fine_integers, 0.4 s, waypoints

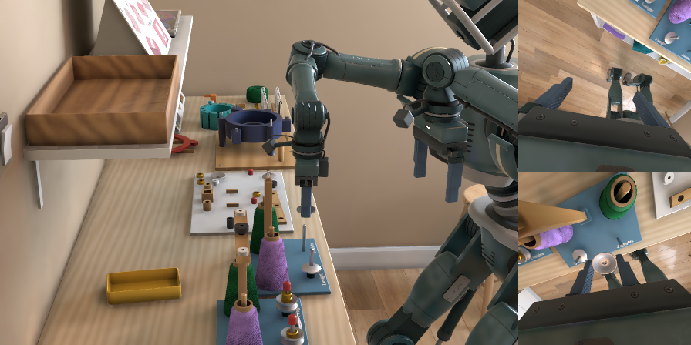R 440 -24 138, 0 -1 -100, -36 -93 1, 41. L 307 286 301, 0 0 -100, 0 -100 0, 110. Base. Camera 962 1451 830, -25 -90 -36, -96 27 0
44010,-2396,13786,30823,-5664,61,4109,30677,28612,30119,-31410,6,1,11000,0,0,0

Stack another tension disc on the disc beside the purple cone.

45226,5018,12423,31217,-3203,129,3260,30674,28611,30085,-31419,6,5,11000,-16,29,-1
